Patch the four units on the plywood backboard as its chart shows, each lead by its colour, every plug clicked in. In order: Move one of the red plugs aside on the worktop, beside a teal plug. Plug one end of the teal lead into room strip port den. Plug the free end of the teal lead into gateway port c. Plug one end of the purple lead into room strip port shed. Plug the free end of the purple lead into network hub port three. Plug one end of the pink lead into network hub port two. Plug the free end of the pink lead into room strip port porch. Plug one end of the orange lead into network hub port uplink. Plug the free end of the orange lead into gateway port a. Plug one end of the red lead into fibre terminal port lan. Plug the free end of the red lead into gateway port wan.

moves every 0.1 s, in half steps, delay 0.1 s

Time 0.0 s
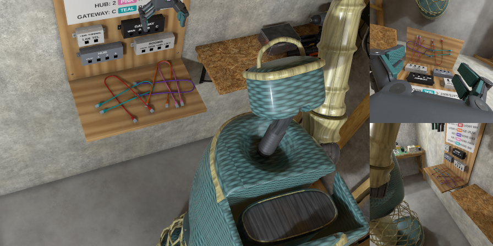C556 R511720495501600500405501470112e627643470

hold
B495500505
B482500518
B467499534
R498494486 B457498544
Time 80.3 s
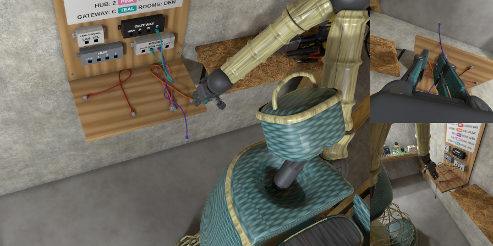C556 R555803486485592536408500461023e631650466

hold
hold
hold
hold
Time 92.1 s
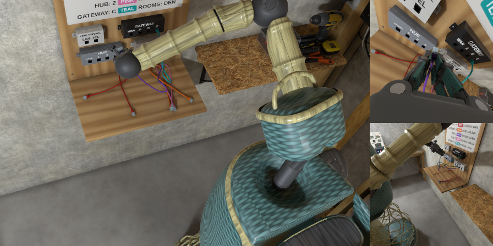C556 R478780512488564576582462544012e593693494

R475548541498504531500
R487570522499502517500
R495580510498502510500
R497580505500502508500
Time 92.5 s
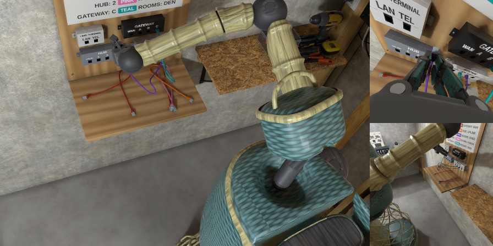C556 R472786523475560576591489539012e595703500

R497580508498502507500
R497578508498500507500
R497576508498500507500
R497576508498502507500
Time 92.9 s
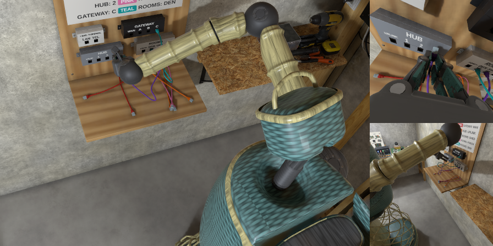C556 R471801525473559576592494538012e592714504

R497570508498502507500
R497558505500502506500
R500532503
hold
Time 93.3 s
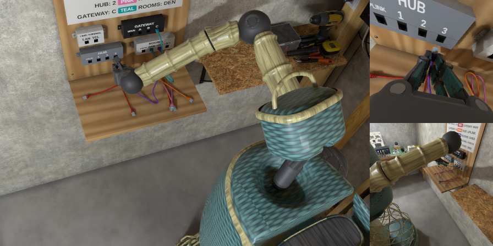C556 R470818527470558576593500537012e590724506

hold
hold
hold
R495494515499498501500
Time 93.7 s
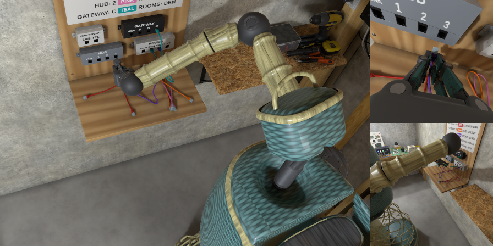C556 R471819527470558576593500537012e589725506

R490488528501498501500
R495490521518500508500
R498494507537500515500
R499496499546500518500
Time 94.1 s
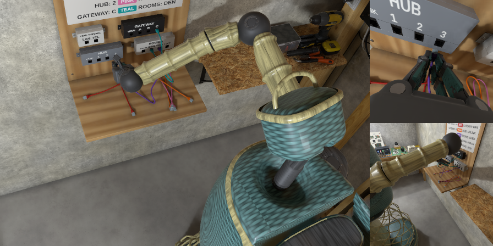C556 R469818531469554578593500537012e589726506

R497492497543500518500
R500488494536500516500
R502484493535500515500
R502482493532500515500
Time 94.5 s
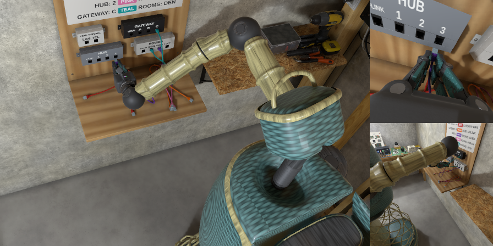C556 R469819532464525590593500537012e583731505

R500480494528500513500
R499482496518500508500
hold
R502490493
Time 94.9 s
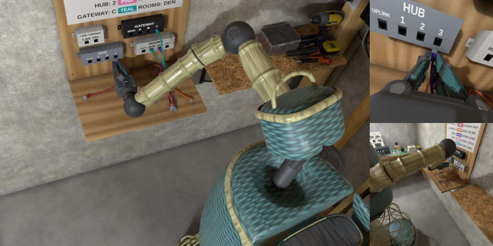C556 R469819531463508592593500538012e579735503

R503496489
R507502478
R510506469
R507508481
